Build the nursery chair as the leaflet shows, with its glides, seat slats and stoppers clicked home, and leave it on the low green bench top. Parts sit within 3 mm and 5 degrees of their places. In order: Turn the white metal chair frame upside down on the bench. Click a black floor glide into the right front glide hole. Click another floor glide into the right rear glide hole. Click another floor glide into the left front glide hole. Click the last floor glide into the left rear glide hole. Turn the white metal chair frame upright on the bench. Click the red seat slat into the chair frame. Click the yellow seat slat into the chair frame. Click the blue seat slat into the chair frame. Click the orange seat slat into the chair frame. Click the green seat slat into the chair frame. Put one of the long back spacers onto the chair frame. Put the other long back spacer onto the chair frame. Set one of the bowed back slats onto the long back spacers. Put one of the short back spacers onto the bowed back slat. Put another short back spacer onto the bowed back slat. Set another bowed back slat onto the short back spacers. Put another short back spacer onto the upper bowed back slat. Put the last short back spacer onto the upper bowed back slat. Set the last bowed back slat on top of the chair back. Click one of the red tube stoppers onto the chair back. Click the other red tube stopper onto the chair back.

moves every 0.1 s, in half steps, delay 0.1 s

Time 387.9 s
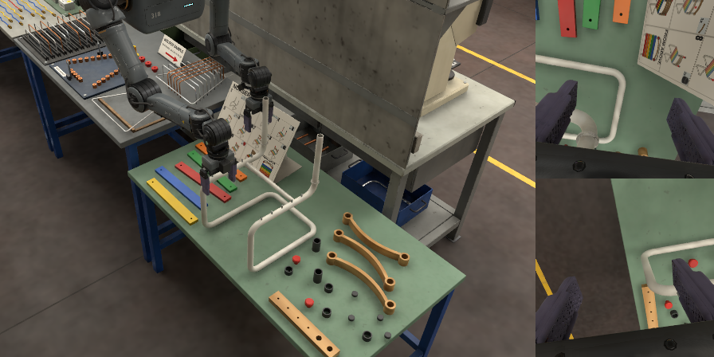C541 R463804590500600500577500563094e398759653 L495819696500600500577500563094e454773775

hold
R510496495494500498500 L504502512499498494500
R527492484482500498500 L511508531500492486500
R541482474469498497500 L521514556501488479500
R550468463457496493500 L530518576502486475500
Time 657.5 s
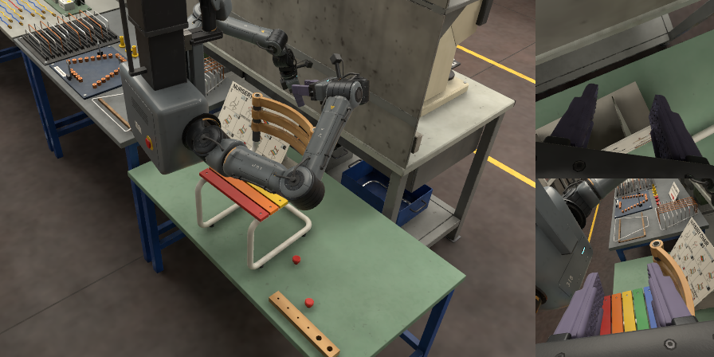C541 R526733617432531566572514568047e517746513 L539819740537593503513499401055e443735752

R518606457504504512500
R518610464502506508500
R516614468500506504500
R513616473496506502500
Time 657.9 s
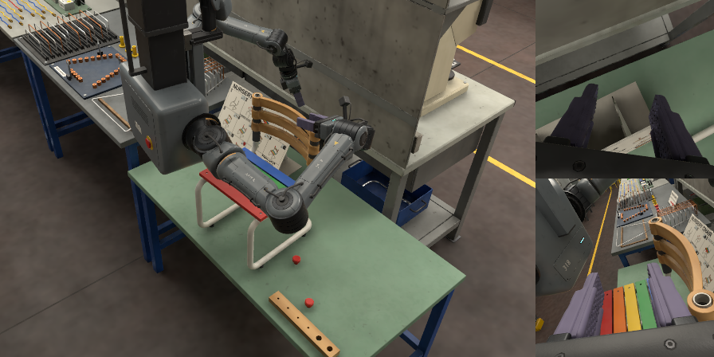C541 R531756608433522570574518565047e511752507 L539819740537593503513499401055e443735752

R512616474494506498500
R511618476492506497500
R510618478493506496500
R507620481492506495500
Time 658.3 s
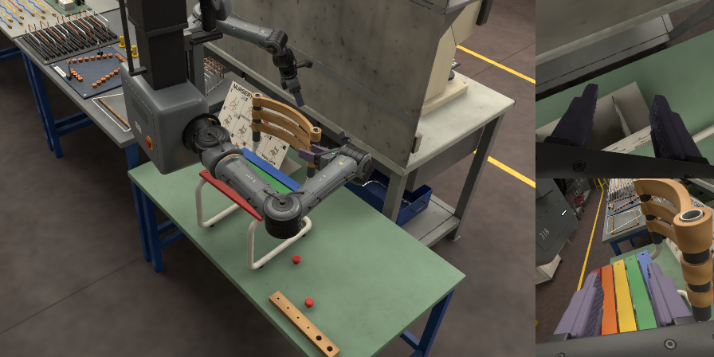C541 R533782602436525573577520561047e510754507 L539819740537593503513499401055e443735752

R506618483490508494500
R506620483491508492500
R505622482489508491500
R504622483489510488500
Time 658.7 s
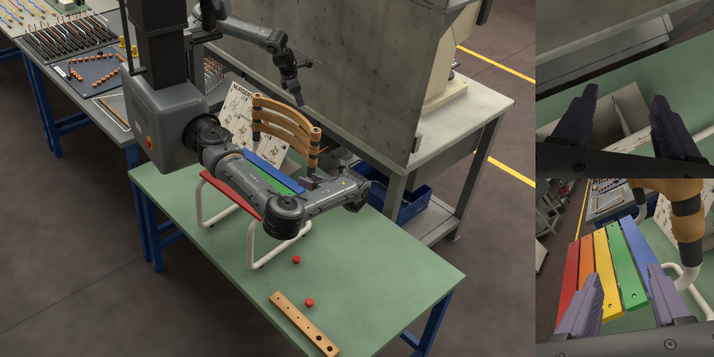C541 R535809598441533574581520555047e511756508 L539819740537593503513499401055e443735752

R504620483487510487500
R499622483485510486500
R498622484486510484500
R498622484486510481500
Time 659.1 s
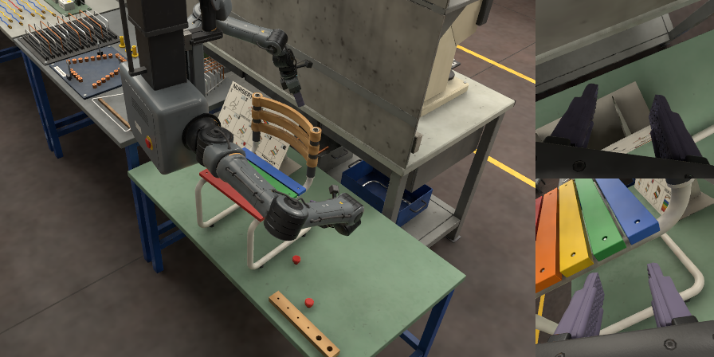C541 R535837594450545574586516548047e513758509 L539819740537593503513499401055e443735752

R495624485482512479500
R493624486481512478500
R491620485482512476500
R490612489482512476500e516518515
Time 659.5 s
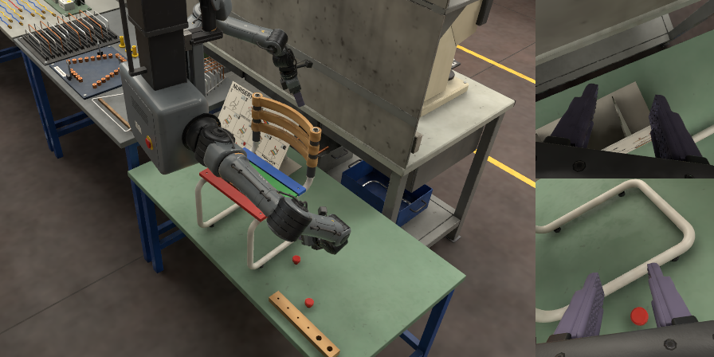C541 R533864591464561571592508539047e516762511 L539819740537593503513499401055e443735752

R491600492484510480500
R496576500491506487500
R495554504496504495500
R498528503
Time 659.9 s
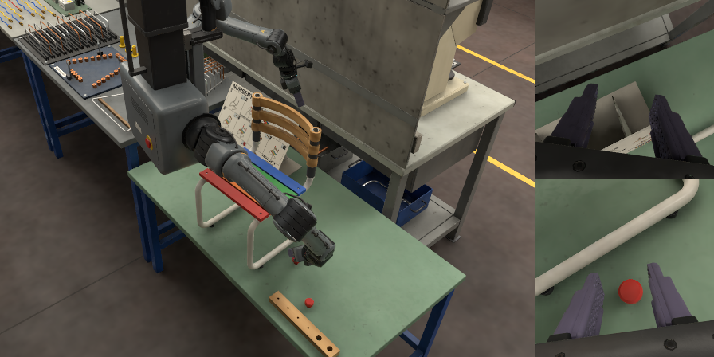C541 R531884590475570567594501534047e520768517 L539819740537593503513499401055e443735752

hold
hold
hold
R500508504
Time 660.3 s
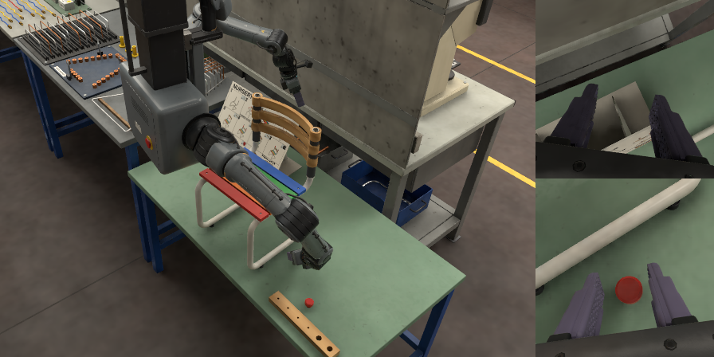C541 R531886590476571567594501533047e520768517 L539819740537593503513499401055e443735752

R498518506501500498500
R500522504
R501520503
R501510503
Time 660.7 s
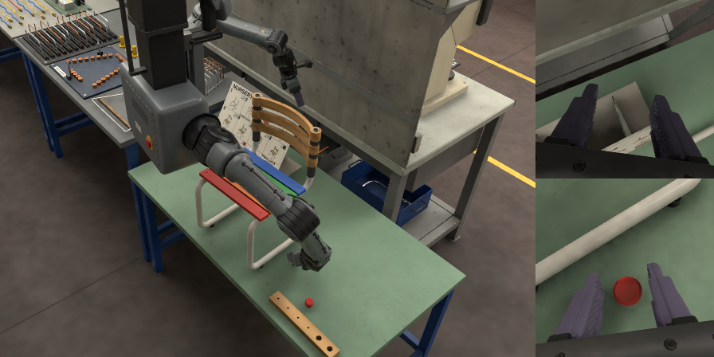C541 R531890591477570567594500533047e522771519 L539819740537593503513499401055e443735752

R499504502
hold
R500500500498500499460
R500500500498500499460
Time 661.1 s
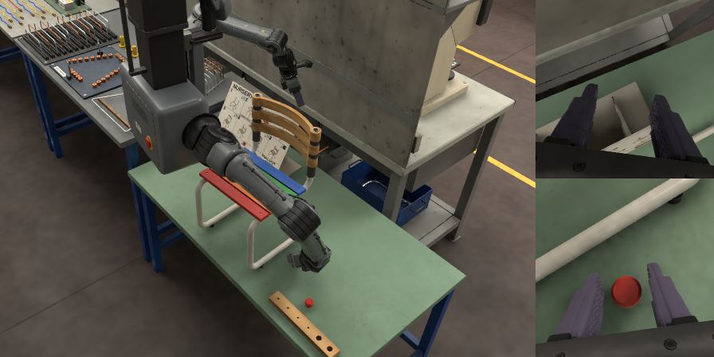C541 R531891591477571567594500533047e522771520 L539819740537593503513499401055e443735752

R500500500500500500460
hold
hold
R500500500500500500464
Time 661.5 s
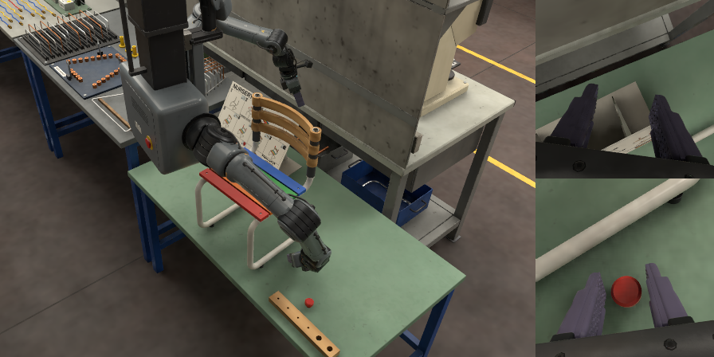C541 R531891592477571567594500533030e522771520 L539819740537593503513499401055e443735752

hold
hold
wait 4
R500476500
R502450501
